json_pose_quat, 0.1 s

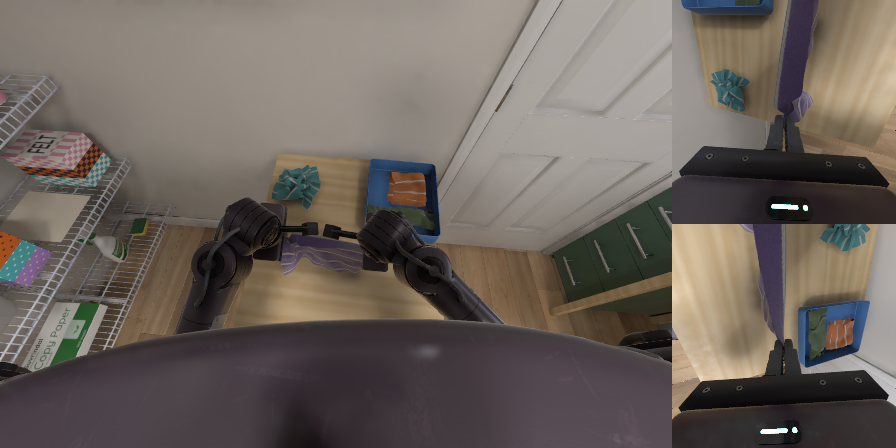R 375 -96 1021, 35 -5 -94, 93 -13 35, 2. L 405 113 1022, 35 -5 -94, -93 13 -35, 4. Base. Camera 119 -3 1589, 49 -2 -87, -4 -100 0
{"right": {"position": [0.375, -0.096, 1.021], "rotation": [0.137, 0.742, 0.646, 0.116], "gripper": 0.002}, "left": {"position": [0.405, 0.113, 1.022], "rotation": [0.116, -0.647, 0.742, -0.134], "gripper": 0.004}, "base": [0.000, 0.000, 0.000]}

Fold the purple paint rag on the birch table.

{"right": {"position": [0.361, -0.096, 1.036], "rotation": [0.151, 0.739, 0.643, 0.132], "gripper": 0.000}, "left": {"position": [0.390, 0.115, 1.037], "rotation": [0.135, -0.643, 0.739, -0.152], "gripper": 0.005}}
